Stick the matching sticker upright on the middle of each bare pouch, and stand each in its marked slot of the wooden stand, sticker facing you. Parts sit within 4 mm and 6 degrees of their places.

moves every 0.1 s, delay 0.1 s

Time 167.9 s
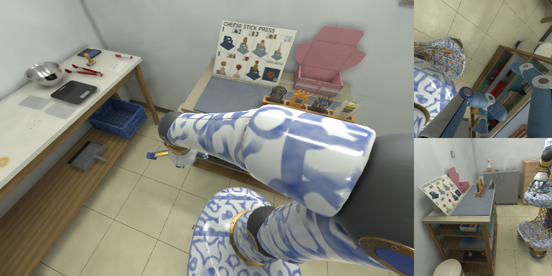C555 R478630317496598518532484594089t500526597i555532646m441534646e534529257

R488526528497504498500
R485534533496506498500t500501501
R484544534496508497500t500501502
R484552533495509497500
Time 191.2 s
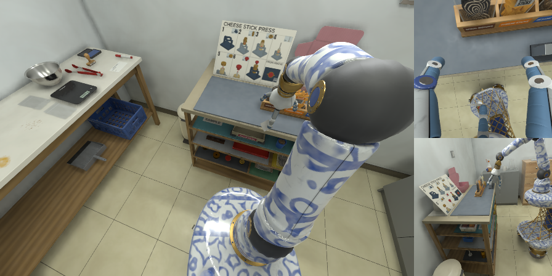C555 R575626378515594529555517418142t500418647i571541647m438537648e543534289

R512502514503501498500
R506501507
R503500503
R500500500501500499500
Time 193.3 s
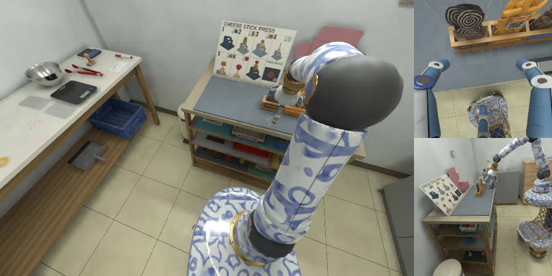C555 R581627384518593533554518418125t500430647i561535647m439535647e544535293

R506500502t500505500i491495500
R506499503t500506500i490494500m493504500
R506500503t500507500i489494500
R506500502t500508500i490494500
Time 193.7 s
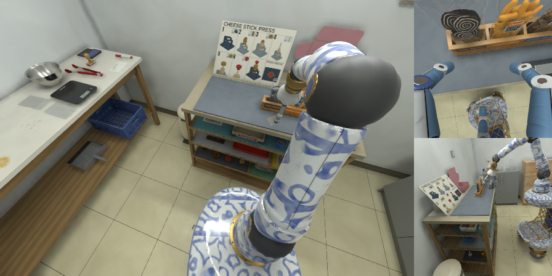C555 R584627385518593533555518418116t500437647i550529647m433539646e545536294

R506499502t500507500i490494500
R505499503t500505500i490494495
R505500503t500504500i490494492
Rt500504500i490494488
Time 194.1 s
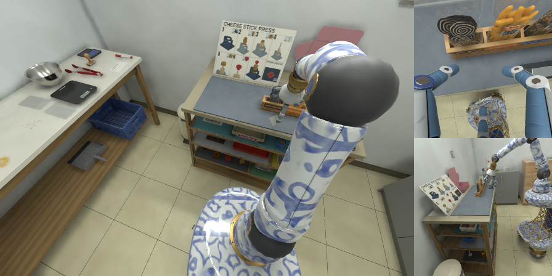C555 R586627386518593533554518418101t500445646i537521644m433539647e546537296

Rt500505500i496498494
Rt500505500i496498494
Rt500505500i497499496
Rt500501500i496498499
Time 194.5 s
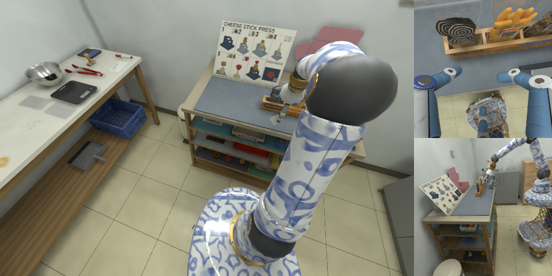C555 R587627386518593533554518418091t500451646i530517635m433539647e547537296

Rt500490501i504502504m509495502
Rt500493502i507504504
Rt500494502i506503504
Rt500495501i505503503
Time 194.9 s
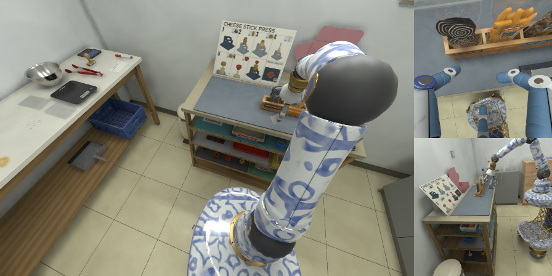C555 R587627386518593533555518418092t500444648i532519637m440535648e546537296

Rt500493501i504502503m501499500
Rt500493501i504502503
Rt500493500i504502503
Rt500493500i504502503
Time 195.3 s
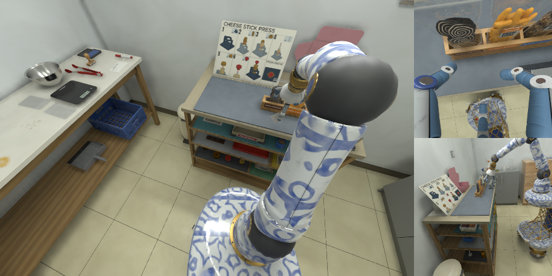C555 R587627386518593533555518418099t500437649i537521641m442533649e546537296

Rt500493500i504502503
Rt500494500i504503503
Rt500493499i505503502
Rt500493499i505503502
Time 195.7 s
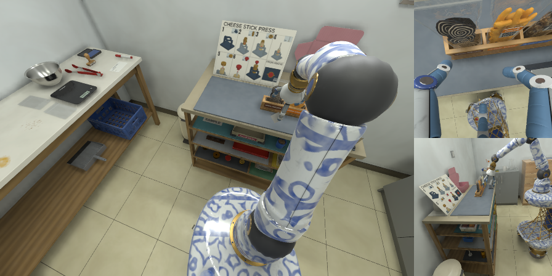C555 R587627386518593533555518418108t500429649i542524644m442533649e546537296

Rt500493499i505503502m501500499
Rt500494499i505503502m513493501
Rt500493498i505503501
Ri505503501
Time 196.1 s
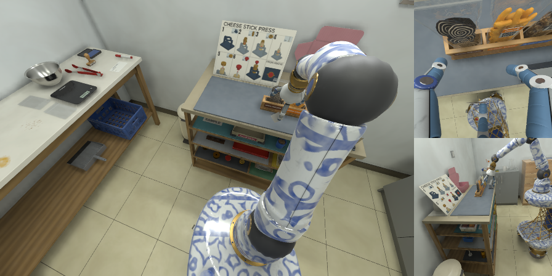C555 R587627386518593533555518418115t500420648i549528647m448530649e546537296

Ri505503501
Ri505503501
Ri505503501
Ri505503500
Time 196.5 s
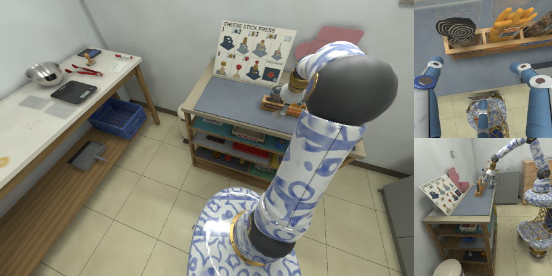C555 R587627386518593533555518418117t500416646i554531648m455527650e546537296

Ri505503500
Rt500501500i505503500
Ri505503500
Ri505503500
Ri505503499
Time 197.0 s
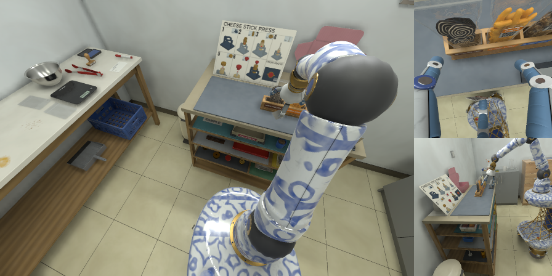C555 R587627386518593533555518418124t500417646i565537648m455526650e546537296

Ri505503499m500500499
Ri506503498m516491498
Rm516491499
Rt500501500i503502499m513492499
Ri501501500
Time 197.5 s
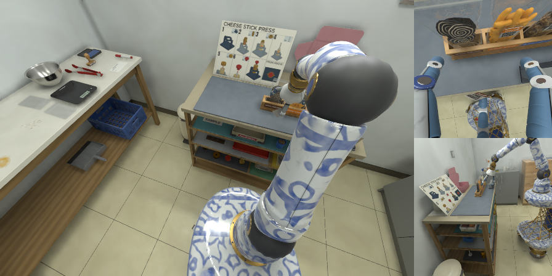C555 R587627386518593533555518418119t500417646i570540646m467519648e546537296

hold
hold
Rt500499500
hold
Rt500499500
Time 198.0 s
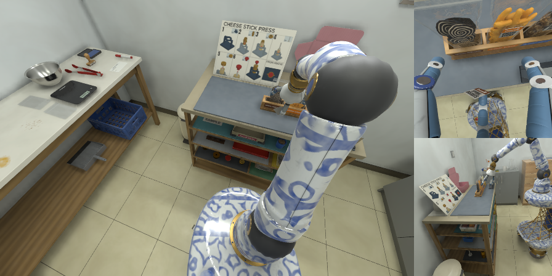C555 R587627386518593533555518418117t500417646i571541647m470517648e546537296

hold
hold
Rm510494499
Rm507496501
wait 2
Rm501500501
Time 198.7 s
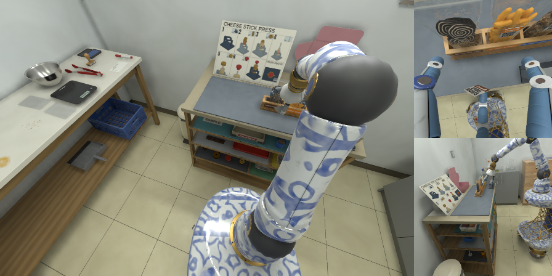C555 R587627386518593533555518418112t500417646i571541647m477513649e546537296

hold
hold
Rt500499500
hold
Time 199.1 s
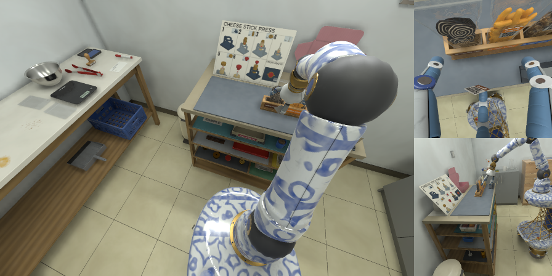C555 R587627386518593533555518418113t500416646i571541647m477513650e546537296

hold
hold
Rm510494498
Rm511493497
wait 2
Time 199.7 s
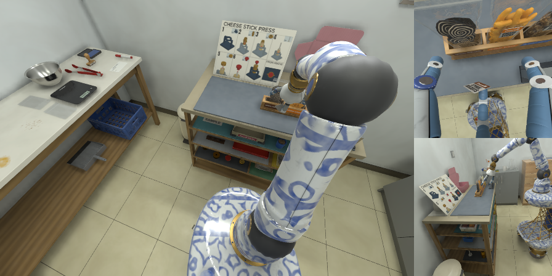C555 R587627386518593533555518418106t500416646i571541647m487508647e546537296

hold
hold
hold
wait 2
Rt500499500m514492492
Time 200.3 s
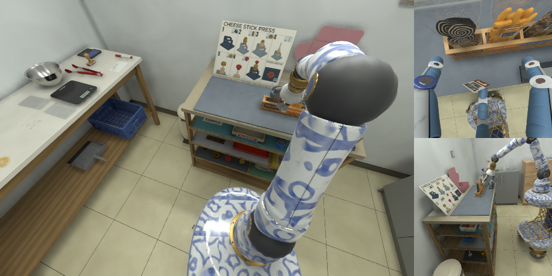C555 R587627386518593533555518418104t500416646i571541647m488507647e546537296

hold
hold
Rm505497496
hold
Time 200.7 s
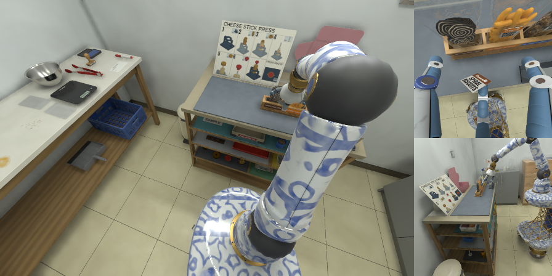C555 R587627386518593533555518418097t500415646i571541647m501499639e546537296

hold
hold
hold
hold
Rm510494490
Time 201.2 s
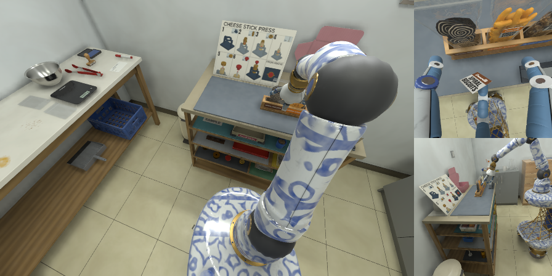C555 R587627386518593533555518418098t500414646i571541647m502499638e546537296

hold
Rm509495491
hold
hold
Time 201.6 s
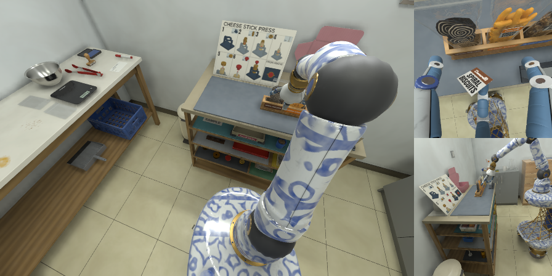C555 R587627386518593533555518418105t500414646i571541647m512493629e546537296

hold
hold
hold
hold
R502500498503500499500
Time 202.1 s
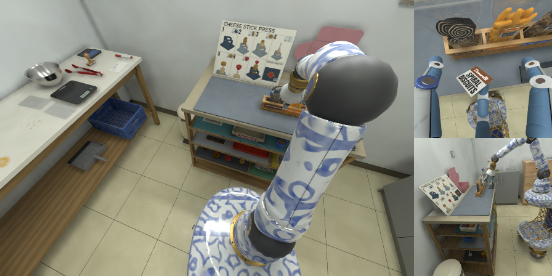C555 R587627386518593533555518418106t500414646i571541647m512493628e546537296

R504500497506500497500
R505500494509500495500
R506499494511500494500
R507499492513501493500
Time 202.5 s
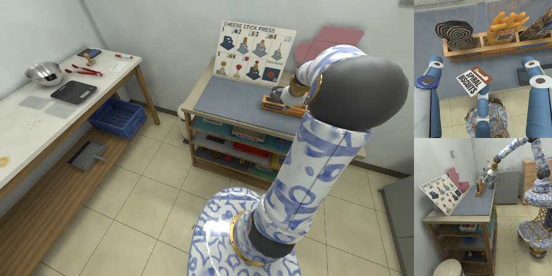C555 R589627384524587543556524421106t500414646i571541647m512493628e545534291

R508500492514501493500
R507501492514501493500
R508501492513501493500
R509502491513502493500
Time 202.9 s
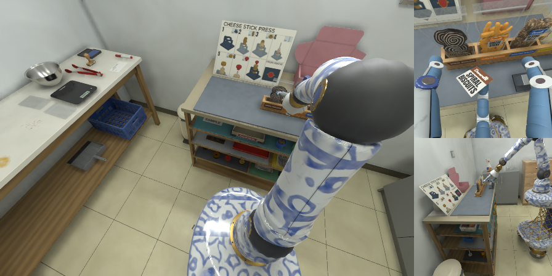C555 R593627382533574559557533425106t500414646i571541647m512493628e542532285

R511503490513502493500
R513503490513503492500e478504512
R516503489512505491500
R519504488511507492500
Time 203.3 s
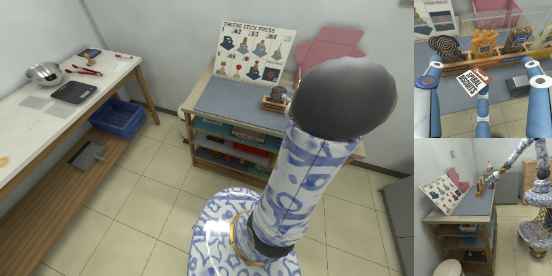C555 R598628378543558569559540430106t500414646i571541647m512493628e534533289

R525507484509510492500
R529509482506512493500
R530511482503514495500
R532512483501515496500e488517531
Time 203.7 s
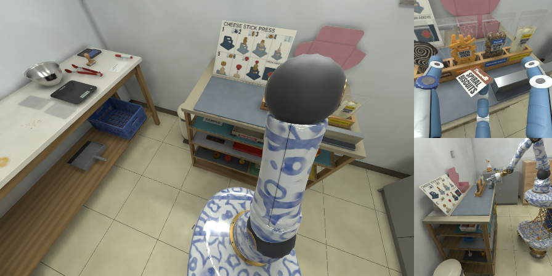C555 R610631370559547566551542425106t500414646i571541647m512493628e531538299

R532512483500516497500e487520532
R531512483500516497500
R531512482500516497500
R529511484499514497500
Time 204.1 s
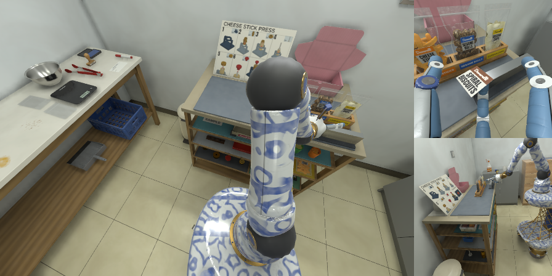C555 R623636363574544551535540415106t500414646i571541647m512493628e527546311

R525510486499512498500
R518510490500509498500
R510511494500505499500
R504507498
